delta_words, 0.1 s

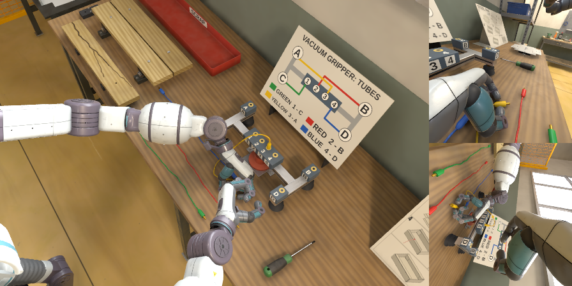R 125 996 495, 84 41 36, -36 -8 93, 9, tips 24 37 134, 26 79 135, 9 54 93. L 68 1226 606, -19 77 -61, -96 -2 28, 9, tips 24 -37 133, 26 -79 135, 9 -54 93. Camera 1229, 0 83 56, 100 0 0

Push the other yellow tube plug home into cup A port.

R right 0 open 1i500500500m500499500 L down 4 open 1t500501500i500500500m500500500
